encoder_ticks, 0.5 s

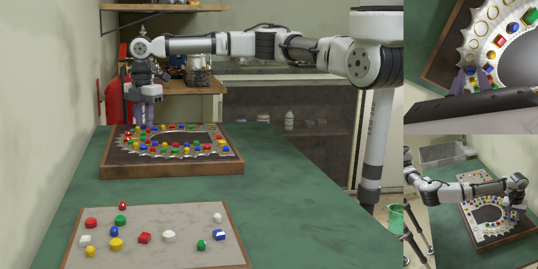R joints 78 93 -93 71 93 -88 -54, 698 -429 55, 0 0 -100, -72 69 0, 27. Torso joints 597. Base. Camera 743 753 364, -17 -94 -28, -98 18 1
2941,3102,984,2855,3112,1050,1436,27,597,0,0,2048

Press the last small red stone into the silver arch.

2940,3135,988,2882,3142,1038,1470,21,594,0,0,2048
